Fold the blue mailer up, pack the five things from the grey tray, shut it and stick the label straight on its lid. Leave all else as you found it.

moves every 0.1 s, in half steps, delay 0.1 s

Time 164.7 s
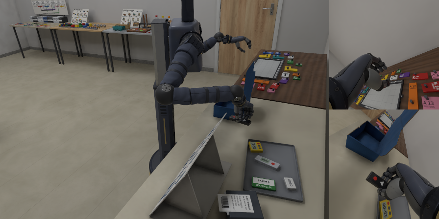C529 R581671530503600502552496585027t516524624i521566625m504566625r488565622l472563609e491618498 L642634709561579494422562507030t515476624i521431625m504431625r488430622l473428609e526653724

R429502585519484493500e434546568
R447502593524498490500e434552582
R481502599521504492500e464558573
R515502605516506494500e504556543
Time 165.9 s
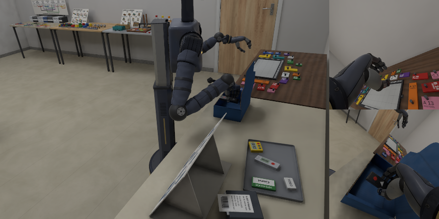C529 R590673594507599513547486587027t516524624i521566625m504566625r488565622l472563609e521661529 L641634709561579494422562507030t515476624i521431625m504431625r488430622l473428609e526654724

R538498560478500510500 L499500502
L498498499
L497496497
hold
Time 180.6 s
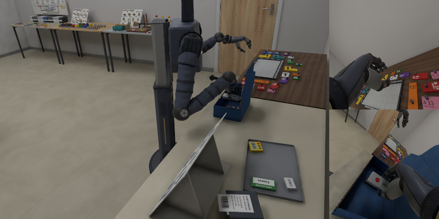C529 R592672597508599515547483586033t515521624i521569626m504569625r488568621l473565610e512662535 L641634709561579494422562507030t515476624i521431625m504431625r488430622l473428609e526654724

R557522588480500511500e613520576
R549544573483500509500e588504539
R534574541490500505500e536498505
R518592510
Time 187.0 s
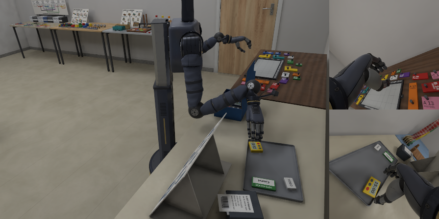C529 R600677501500600500490500401082t515498625i521595626m504595625r488596622l473594607e534667546 L642634709561579494422562507030t515476624i521431625m504431625r488430622l473428609e526653724

hold
hold
hold
R500532500
R502564501
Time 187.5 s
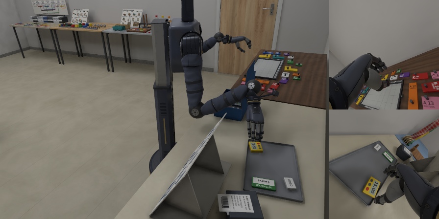C529 R600678501500600500490500400082t515498625i521595626m504595625r488596622l473594607e534667546 L642634709561579494422562507030t515476624i521431625m504431625r488430622l473428609e526653724

R502574501
R502570501e478504512
R500554500e477500493
R500536500e479496479
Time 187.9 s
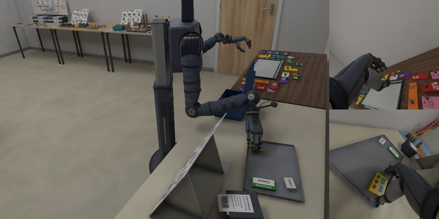C529 R600695501499600500490500400082t515498625i521595626m504595625r488596622l473594607e528668549 L642635709561579494422562507030t515476624i521431625m504431625r488430622l473428609e526654724

R501516498e488496484
R500504500e495498494
hold
Rt500504500i500498500m500496500r500496500l500495502
Ri500497500m500495500l500494502
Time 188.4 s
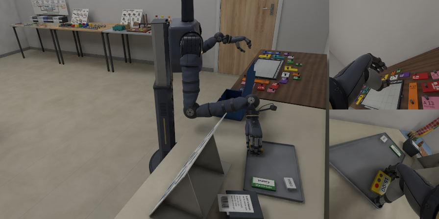C529 R600697501500600500490500400082t515498625i521595626m504595625r488596622l473594607e526667547 L641634709561579494422562507030t515476624i521431625m504431625r488430622l473428609e526653724

Rt500504500m500495500r500496500
Rt500504500i500497500m500495500r500495500l500496500
Rt500504500i500497500m500495500l500496500
Rt500504500i500497500m500495500r500495500l499496500
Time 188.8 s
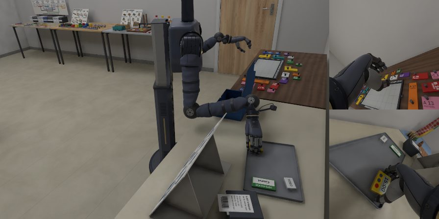C529 R600697501500600500490500400073t515503625i521592626m504590625r488591622l473587610e526667547 L641634709561579494422562507030t515476624i521431625m504431625r488430622l473428609e526653724

Rt500499500i500497500m500500501r500495500l499496500
Ri500497500r500500499l500496500
Ri500497500m500501500r500501500l500496500
Ri500497500l500496500
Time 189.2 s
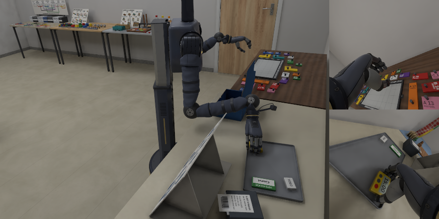C529 R600697501500600500490500400071t515502624i521588626m504588626r488587621l472580609e526667547 L641634709561579494422562507030t515476624i521431625m504431625r488430622l473428609e526653724

Rt500504501i501500500m500499500r500499500l500506500
Rt500513500i500496500m500496500
Rt501522499i500491500m500494499r500497500
Rt501522498i499489499m500493499r500496500
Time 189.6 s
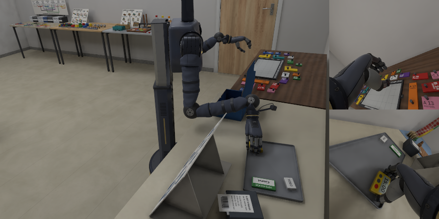C529 R600697501500600500490500400068t516505625i521588626m504588625r488588621l472585610e526667547 L641634709561579494422562507030t515476624i521431625m504431625r488430622l473428609e526653724

Rt500521498i500487499m500492499l500499500
Rl500498500
hold
hold
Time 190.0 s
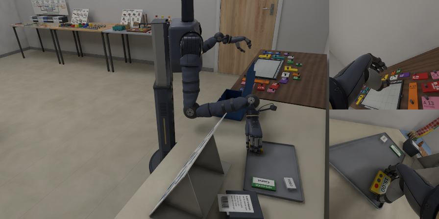C529 R600697501500600500490500400067t516505624i521587625m504587625r487587621l472584610e526667547 L641634709561579494422562507030t515476624i521431625m504431625r488430622l473428609e526653724

R500454500500486500500
R499410504498468499500
R498410512499448498500e466486454
R498434520499430498500e442480449
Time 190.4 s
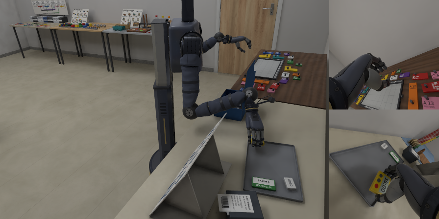C529 R600683502501600499513499401067t516505624i521587625m504587625r487587621l472584610e523666541 L642635709561579494422562507030t515476624i521431625m504431625r488430622l473428609e526653724

R499454525497422497500e427474451
R498468527497420495500
R498478529497420495500
R497482530497420495500
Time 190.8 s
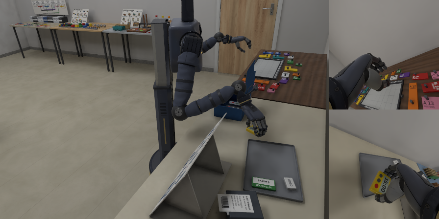C529 R600675508504600497567495426067t516505624i521587625m504587625r487587621l472584610e506659531 L642634709561579494422562507030t515476624i521431625m504431625r488430622l473428609e526653724

R495484530497420495500
R494486527497420495500
R489490528499420498500
R485490529499420498500
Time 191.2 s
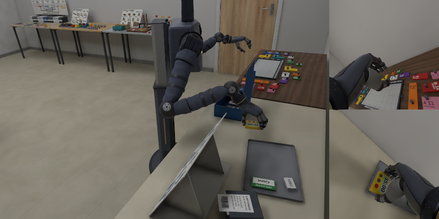C529 R599672513507600498595493470067t516505624i521587625m504587625r487587621l472584610e496649522 L641634709561579494422562507030t515476624i521431625m504431625r488430622l473428609e526653724

R479492527498420499500
R475494528498422499500
R467496528499422502500e492430450
R460498530498422506500e502444459
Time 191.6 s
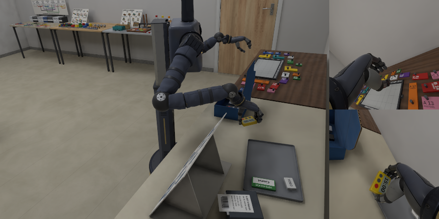C529 R592671521507600501593493537067t516505624i521587625m504587625r487587621l472584610e489628505 L641634709561579494422562507030t515476624i521431625m504431625r488430622l473428609e526654724

R455500532498420506500e510456466
R448502534498420506500
R438502546501428502500
R430500560509438498500
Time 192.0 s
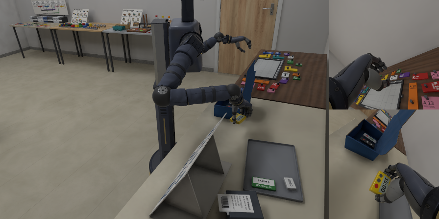C529 R581671530503600502557497582067t516505624i521587625m504587625r487587621l472584610e490620500 L642634709561579494422562507030t515476624i521431625m504431625r488430622l473428609e526654724

R428500572516462494500e454524543
R436502581521488492500e434544574
R460502592522502490500e445540571
R487502598519506491500t499522499i499488500r501496500e472532550
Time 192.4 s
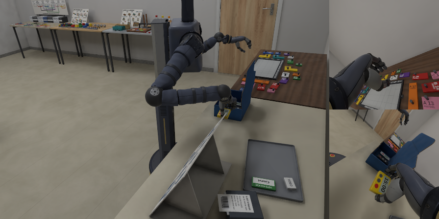C529 R568671548509598516542482589067t516505624i521587625m504587625r487587621l472584610e479627512 L641634709561579494422562507030t515476624i521431625m504431625r488430622l473428609e526654724

R522502601514506496500e515538519
R546502597509504498500e551550498 L502500501
R555502594505504497500e571552486
R556500592505504497500
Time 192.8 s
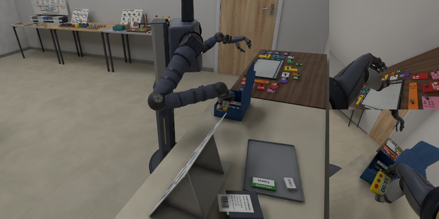C529 R576672570512597522545475586067t515505625i520587625m504587625r488586621l472584610e487637513 L642634709561579494422562507030t515476624i521431625m504431625r488430622l473428609e526653724

R556500592500504500500
R560502593495504503500e603588548 L500500500
R564502594488502507500e625594569
R565502595480500511500e646584584
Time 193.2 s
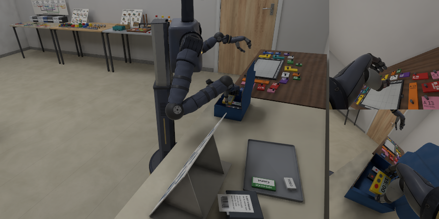C529 R587672588511597520547477586067t515505625i520587625m504587625r488586621l472584610e503650518 L641634709561579494422562507030t515476624i521431625m504431625r488430622l473428609e526653724

R566508593475500513500e652562594
R561520587475500513500
R542552561483500509500
R520580529491500503500
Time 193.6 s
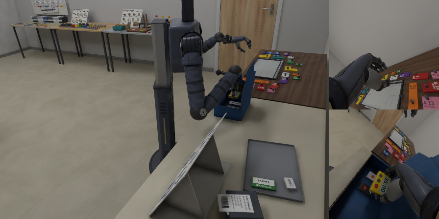C529 R601679608500600501548499588067t515505625i520587625m504587625r488586621l472584610e537665540 L642635709561579494421562507030t515476624i521431625m504431625r488430622l473428609e526653724

R504570507
R499544498
R499532496
R501528498t500517499i500491500m501495500r500497500
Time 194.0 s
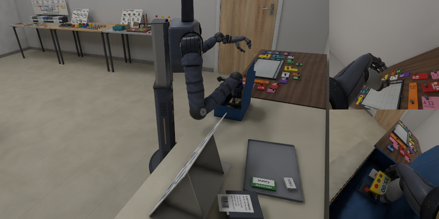C529 R601690609500600499548501588067t515505625i520587625m504587625r488586621l472584610e533665540 L641634709561579494422562507030t515476624i521431625m504431625r488430622l473428609e526653724

R500518500t500506500i500497500m500498500r500499500 L500500500
Rt500499500i500501500m500501500r500501500l500501500
Rt500498500i500502500m500502500r500502500l500502500
Rt500497500i500503500m500504500r500504500l500504500
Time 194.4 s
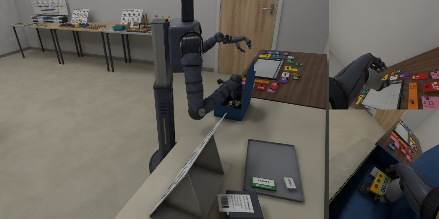C529 R602692609500600500548500588070t515503624i521588625m504588625r488587621l472585609e532665540 L641634709561579494422562507030t515476624i521431625m504431625r488430622l473428609e526653724

Rt500496500i500504500m500504500r500505500l501502500
Ri500505500m500505500r500506500l501506498
Rt500499500l500507498
Rl500505498
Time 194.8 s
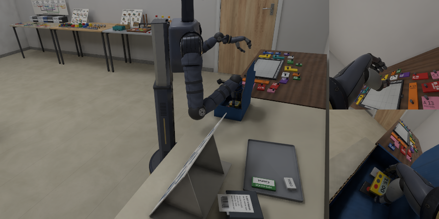C529 R602692609500600500548500588080t515499624i521593626m504593625r487594622l473592608e532665540 L642634709561579494422562507030t515476624i521431625m504431625r488430622l473428609e526654724

Rl500503499
Rl500502499
Rl500501500
Rl500501500
R498492499
R498452499
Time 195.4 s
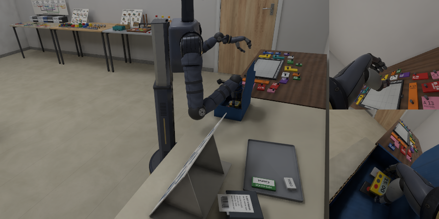C529 R601692609500600500548500588079t515499624i521594626m504594625r487594622l473595607e532665540 L642634709561579494422562507030t515476624i521431625m504431625r488430622l473428609e526654724

R495414496e525500506
R478408475507500496500e501494484
R461426449515500492500e457484449
R448458424522500490500e403468419
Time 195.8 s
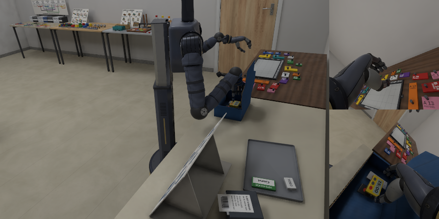C529 R598676605503600504548495588079t515499624i521594625m504594625r487594622l473595607e531664535 L642635709561579494422562507030t515476624i521431625m504431625r488430622l473428609e526653724

R440486409527500487500e362444404
R437498404522500488500e353418404
R437500404517500491500t500504500i500496500m500496500r500496500l500496501e367400414
R441500403t500505500m500495500r500495500e390394429 L499500502
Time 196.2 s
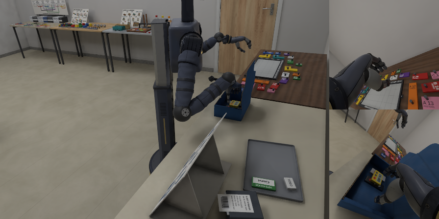C529 R587672589511598519547478586079t515499624i521594625m504594625r487594622l473595607e509653520 L641634708561579494422562507030t515476624i521431625m504431625r488430622l473428609e526653724

R445500404502498499500t500505500i500496500m500495500r500495500l500497501e409398450
R445500404498496501500t500504500m500499500e421406472
R448500403495496503500t500510500i500495500m500497500e428422491
R455500401493496504500t500503500i500499500m500499500e440454513
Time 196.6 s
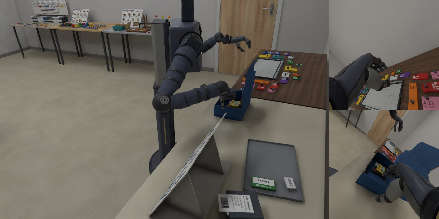C529 R573671566512597523544474586069t515505624i521589625m504589625r488589621l473588609e483628509 L641634709561579494422562507030t515476624i521431625m504431625r488430622l473428609e526653724

R468500398488494505500t500498500e461498532
R499500399483494509500e507516506 L502500501
R530502400478498512500e547502462
R553502405478516510500
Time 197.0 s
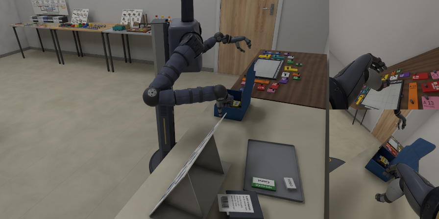C529 R568671547508598516542482589066t515506624i521588625m504588625r488589622l473588609e479628512 L641634709561579494422562507030t515476624i521431625m504431625r488430622l473428609e526653724

R563504415484538506500
R556504431490558497500
R543504448497572491500
R533504460502580488500
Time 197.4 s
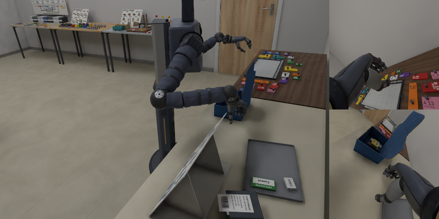C529 R581672528506600503564494577067t515505624i521588625m504588625r487589622l473588609e486629507 L642634709561579494422562507030t515476624i521431625m504431625r488430622l473428609e526654724

R529506465502580486500
R527508466503580484500e477562589
R526506468505580485500e494574603
R524506468505580485500e509572601
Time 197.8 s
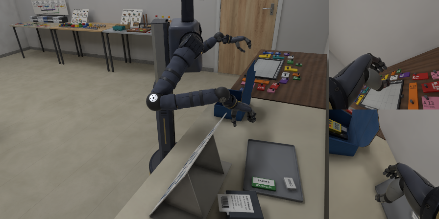C529 R588673520516599498595485528067t515505624i521588625m504588625r487589622l473588609e480639522 L642634709561579494422562507030t515476624i521431625m504431625r488430622l473428609e526654724

R524506463504580487500e531576605
R521506456505580491500
R520508448506580493500e566564578 L500500500
R514508433507580498500e562538523
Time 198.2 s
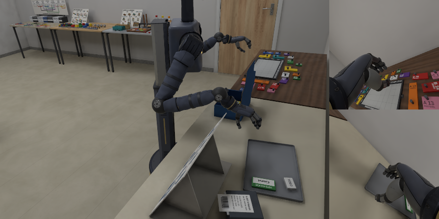C529 R594674510521597490589476462068t515505624i521588625m504588625r487589622l473588609e491658547 L641634709561579494422562507030t515476624i521431625m504431625r488430622l473428609e526653724

R509508415508580502500e579534503
R505508401511580505500e606538503
R502508396512580508500
R501508394512580508500
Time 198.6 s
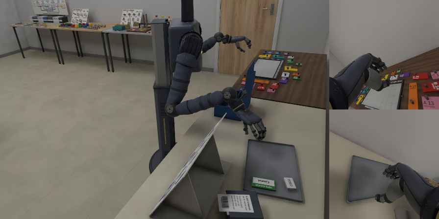C529 R595676493514598487558481421068t515505624i521588625m504588625r487589622l473588609e505664547 L641634709561579494422562507030t515476624i521431625m504431625r488430622l473428609e526653724

R501508394512578508500
R497508391512572508500e628492463
R496508388513566506500
R494506389511556503500
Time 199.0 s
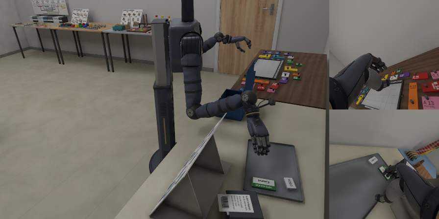C529 R595677470503600492506492400068t515505624i521588625m504588625r488589622l473588609e533666541 L641634709561579494422562507030t515476624i521431625m504431625r488430622l473428609e526653724

R490504395508546502500
R489504417504532501500
R491504447502520501500
R497502476 L500500500
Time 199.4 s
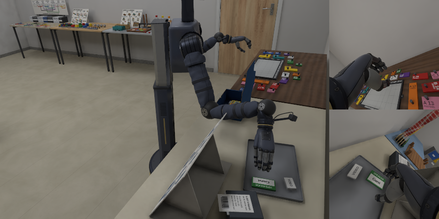C529 R593678447500600500470500405068t515505624i521588625m504588625r488589622l473588609e550657528 L641634709561579494422562507030t515476624i521431625m504431625r488430622l473428609e526654724

hold
R500500500
R500500500500500500500
R499506498
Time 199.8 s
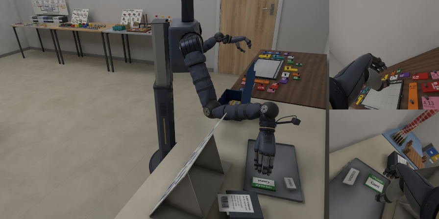C529 R592678445500600499468500405068t515505624i521588625m504588625r488589622l473588609e551657527 L642634709561579494422562507030t515476624i521431625m504431625r488430622l473428609e526654724

R496528484
R493554473500502500500
R495568474
R496568480
